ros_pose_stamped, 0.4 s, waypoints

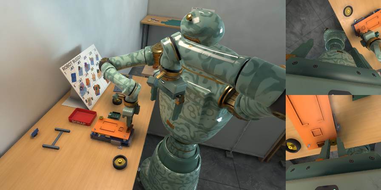R 333 -117 83, 0 0 -100, -72 -69 0, 20. L 333 102 350, 0 0 -100, 0 -100 0, 110. Base. Camera 682 445 728, -49 -66 -57, -84 54 9
right_pose: {position: {x: 0.3328, y: -0.1169, z: 0.0834}, orientation: {x: -0.921, y: 0.391, z: -0.001, w: 0.001}}
right_gripper: {position: 0.0199}
left_pose: {position: {x: 0.3331, y: 0.1024, z: 0.3497}, orientation: {x: -1.000, y: 0.000, z: 0.000, w: 0.000}}
left_gripper: {position: 0.1100}
base: {forward: 0.0000, left: 0.0000, turn_left: 0.000}

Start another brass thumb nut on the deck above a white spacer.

right_pose: {position: {x: 0.3321, y: -0.1163, z: 0.0801}, orientation: {x: -0.632, y: 0.775, z: -0.002, w: -0.001}}
right_gripper: {position: 0.0005}
left_pose: {position: {x: 0.3331, y: 0.1024, z: 0.3499}, orientation: {x: -1.000, y: 0.000, z: 0.000, w: 0.000}}
